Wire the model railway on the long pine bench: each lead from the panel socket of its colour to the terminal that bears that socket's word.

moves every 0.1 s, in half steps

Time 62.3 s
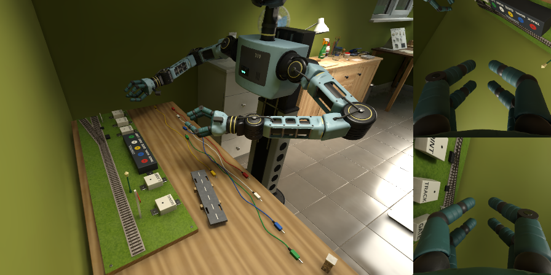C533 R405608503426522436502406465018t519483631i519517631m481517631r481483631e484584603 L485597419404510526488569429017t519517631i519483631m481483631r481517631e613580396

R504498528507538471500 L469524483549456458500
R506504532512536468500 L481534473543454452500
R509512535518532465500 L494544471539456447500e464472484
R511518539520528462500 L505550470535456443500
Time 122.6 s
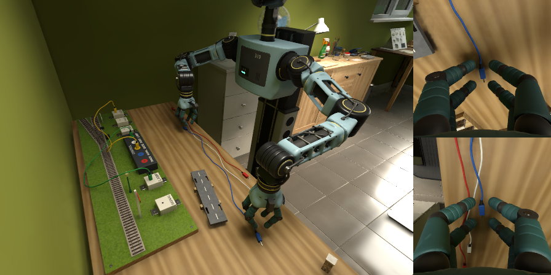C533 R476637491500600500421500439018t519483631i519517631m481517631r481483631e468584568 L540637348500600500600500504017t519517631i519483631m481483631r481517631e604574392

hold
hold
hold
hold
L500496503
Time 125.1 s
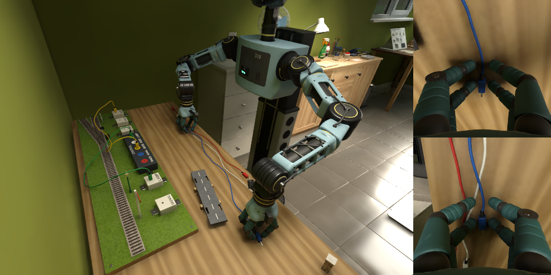C533 R476648492500600500422500437018t519483631i519517631m481517631r481483631e470588568 L540648347500600500598500522017t519517631i519483631m481483631r481517631e600578392

hold
Rt500506500i500494500m500494500r500505500 L499498501t500495500m500505500r500495500
Rt500506500i500494500m500494500r500505500 Lt500495500i500505500m500505500r500494500
Rt500506500i500494500m500499500r500501500 Lt500495500i500505500m500501500r500499500
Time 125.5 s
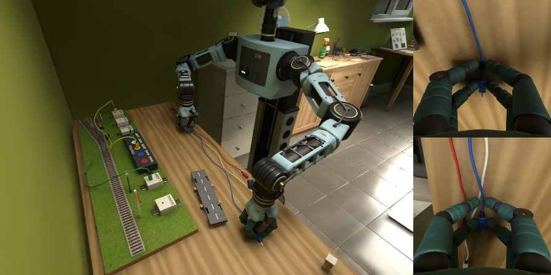C533 R476648492500600500422500437004t519490631i519511631m481513632r481487632e470588568 L539648347500600500598500522006t519511631i519488631m481487631r481513632e600578392

Rt500506499i500494499m500499499r500500499 Lt500495500i500505500m500500499
R501502501t500506499i500494499r500500499 Lt500495500i500505500m500500499
Rt500506499i500493499 Lt500495500i500505500
Rt500502499i500497499m500498499 Lt500494500i500505500
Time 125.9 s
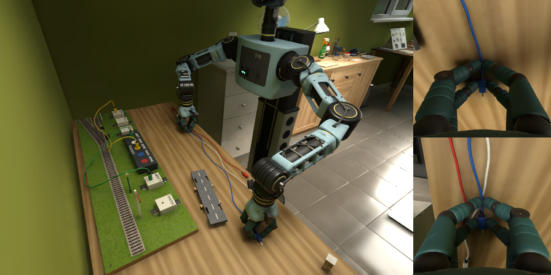C533 R476648492500600500422500437000t519494632i519509632m481513631r481486631e470588568 L539648347500600500598500522000t519506632i519492632m481487631r481514632e599578392

Rt500514493i500479489m500480491r500520491 Lt500494499i500506499
Rt500525484i500464474m500464477r500536478 Li500508499
Rt500533476i500455460m500456464r500544465 Lt500485492i500521489m500518492r500480491
Lt500474483i500536473m500534479r500464477
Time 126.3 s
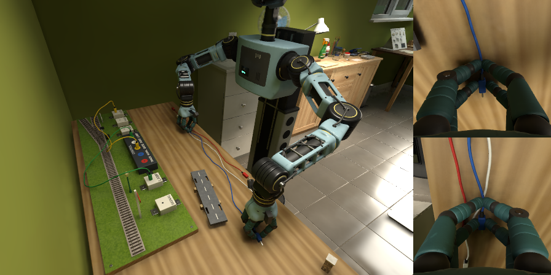C533 R476648492500600500422500437000t519496631i519506631m481510631r481489631e470588568 L539648347500600500598500522000t519505632i519493633m481488631r481512631e599578392

Rt499530478 Lt500467475i500545458m500543466r500456464
Ri500458462m500458465
hold
hold
R501480501 L502480504
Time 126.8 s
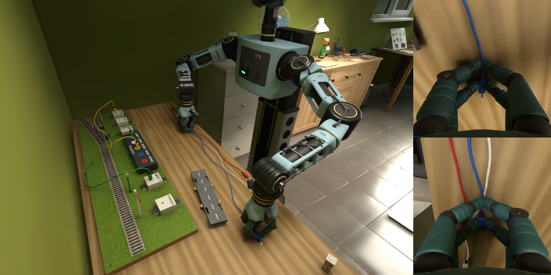C533 R476648492500600500422500437000t519497630i519506631m481510631r481489631e470588568 L539648347500600500598500522000t519503631i519494632m481489630r481510631e599578392

R501456501497498500500 L502456504
R501418499483494498500 L500416506
R501388501467490498500 L498384509
R501368501447488493500 L496364510
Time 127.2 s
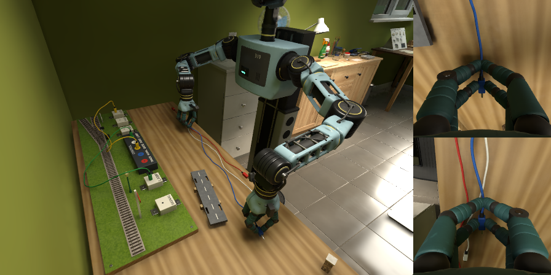C533 R476639491501600493424496435000t519497630i519506631m481510631r481489631e469585571 L539639347500600500597500522000t519503631i519494632m481489630r481510631e602575392

R503362503436488488500e515454610 L498358511
R503370503428486481500e527452620 L498366511
R501382501426488477500 L496378510499500501500
R496398499425490473500 L494396510495502512500
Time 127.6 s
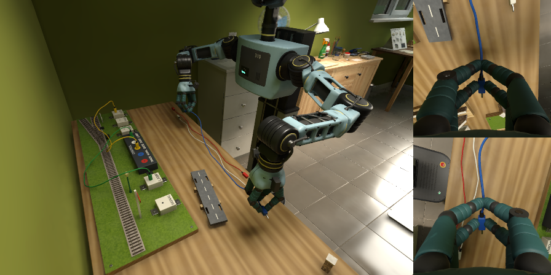C533 R477618490510591460427479435000t519497630i519506631m481510631r481489631e472578589 L539618349500600500598500522000t519503631i519494632m481489630r481510631e603570391

R490412496425496470500 L491410510489504525500
R478426494424504468500 L482426511487504539500
R466438493426514469500 L472436510487500550500
R448450489427524470500 L459448507493496558500
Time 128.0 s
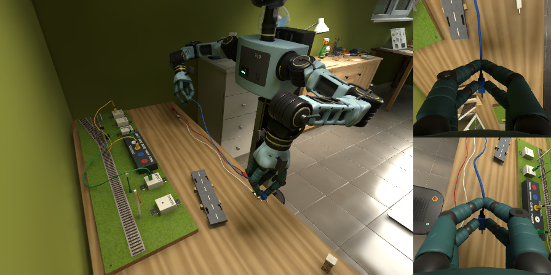C533 R475605489523566428423467445000t519497630i519506631m481510631r481489631e480574603 L536605350483598494596518520000t519503631i519494632m481489630r481510631e610565392

R434460487430536473500 L448456504499492564500
R418470483436546478500 L435466504508488569500
R410478481442554481500 L426474501517486571500
R403486480451560483500 L419480500523482574500
